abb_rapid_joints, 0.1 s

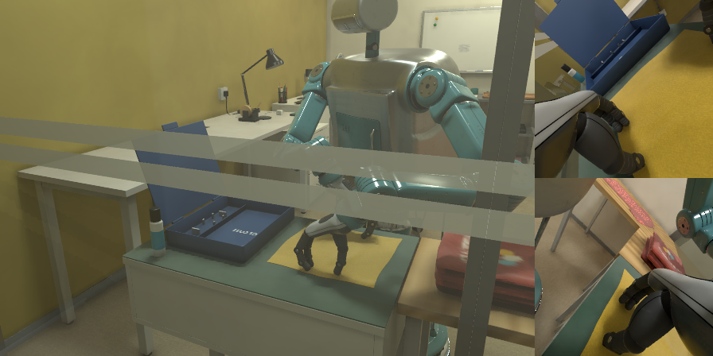R joints 54 -13 -67 82 59 -81 -45, 319 197 15, 3 2 -100, -52 85 0, 50, tips 15 14 124, 21 80 125, 4 78 125. L joints 30 55 -20 101 79 -67 -38, 494 309 15, 1 0 -100, -56 83 0, 48, tips 15 -15 124, 21 -78 126, 4 -78 125. Torso joints 207. Base. Camera 975 968 471, -45 -84 -30, -88 47 -2
T_ROB_R: MoveAbsJ [53.9,-13.4,-66.8,82.0,59.5,-80.7,-44.7], vmax, fine, tool0;
T_ROB_R: g_MoveTo 50.1;
T_ROB_R: Set_thumb [14.7,13.7,124.4];
T_ROB_R: Set_index [20.8,79.5,125.2];
T_ROB_R: Set_middle [4.2,78.0,124.9];
T_ROB_L: MoveAbsJ [30.1,54.6,-19.5,101.5,79.3,-67.3,-38.5], vmax, fine, tool0;
T_ROB_L: g_MoveTo 47.8;
T_ROB_L: Set_thumb [15.0,-15.3,124.4];
T_ROB_L: Set_index [20.9,-77.9,125.8];
T_ROB_L: Set_middle [4.0,-78.2,125.4];
Set_torso [207.0];
Set_base [0.0,0.0,0.0];

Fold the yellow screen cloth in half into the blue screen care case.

T_ROB_R: MoveAbsJ [53.7,-13.4,-67.0,81.4,59.4,-80.5,-45.1], vmax, fine, tool0;
T_ROB_R: g_MoveTo 34.3;
T_ROB_R: Set_thumb [14.7,14.7,124.4];
T_ROB_R: Set_index [20.8,68.0,125.1];
T_ROB_R: Set_middle [4.2,67.0,124.9];
T_ROB_L: MoveAbsJ [30.3,54.3,-19.9,100.7,79.1,-67.6,-38.7], vmax, fine, tool0;
T_ROB_L: g_MoveTo 26.2;
T_ROB_L: Set_thumb [15.0,-27.3,124.4];
T_ROB_L: Set_index [20.9,-65.9,125.8];
T_ROB_L: Set_middle [4.0,-69.2,125.5];
